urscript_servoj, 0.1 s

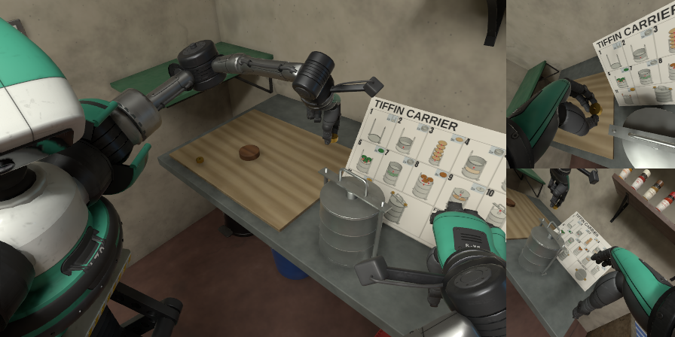R joints 83 7 -36 48 87 -75 -50, 650 39 278, 8 38 -92, 20 90 39, 96, tips 15 -12 123, 21 106 124, 4 106 125, -13 107 122, -28 104 102. L joints 120 60 -101 102 66 -115 111, 502 378 269, 0 4 -100, -17 -99 -4, 14, tips 15 -33 123, 25 -66 125, 6 -58 123, -10 -43 56, -22 -41 51. Torso joints 236. Base. Camera 483 -313 706, -19 78 -60, 98 16 -10
servoj([1.4558, 0.1143, -0.6330, 0.8382, 1.5239, -1.3135, -0.8776]) # right
rq_move(0) # right
set_thumb([0.015, -0.012, 0.123]) # right
set_index([0.021, 0.106, 0.124]) # right
set_middle([0.004, 0.106, 0.125]) # right
set_ring([-0.013, 0.107, 0.122]) # right
set_little([-0.028, 0.104, 0.102]) # right
servoj([2.1021, 1.0559, -1.7549, 1.7762, 1.1597, -2.0068, 1.9373]) # left
rq_move(217) # left
set_thumb([0.015, -0.033, 0.123]) # left
set_index([0.025, -0.066, 0.125]) # left
set_middle([0.006, -0.058, 0.123]) # left
set_ring([-0.010, -0.043, 0.056]) # left
set_little([-0.022, -0.041, 0.051]) # left
set_torso([0.236])
set_base([0.000, 0.000, 0.0000])

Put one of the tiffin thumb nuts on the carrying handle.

servoj([1.4531, 0.1163, -0.6336, 0.8455, 1.5224, -1.3129, -0.8735]) # right
servoj([2.1275, 0.8435, -1.8333, 1.6060, 1.2594, -1.9975, 2.0606]) # left
rq_move(255) # left
set_thumb([0.019, -0.054, 0.115]) # left
set_index([0.021, -0.046, 0.118]) # left
set_middle([0.006, -0.057, 0.123]) # left
set_ring([-0.011, -0.043, 0.056]) # left
set_little([-0.021, -0.041, 0.051]) # left
set_base([0.000, 0.000, 0.0003])
